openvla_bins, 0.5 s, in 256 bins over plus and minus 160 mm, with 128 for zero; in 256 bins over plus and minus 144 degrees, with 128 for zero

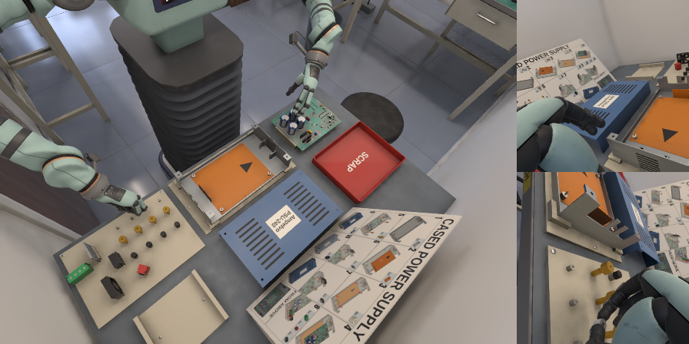R -333 109 709, -9 65 76, 99 16 -2, 1, tips 15 29 89, 16 47 91, 6 36 60. L 100 -206 780, -52 60 61, -16 -77 62, 80, tips 13 7 104, 18 -84 106, 3 -86 105. Base. Camera 731, 8 -47 -88

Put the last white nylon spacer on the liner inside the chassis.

168 83 115 128 124 122 0 128 128 129 128 128 128 128 128 128 128 128 128 128 128 128 252 128 128 128 128 128 128 128 128 128 128 128 128
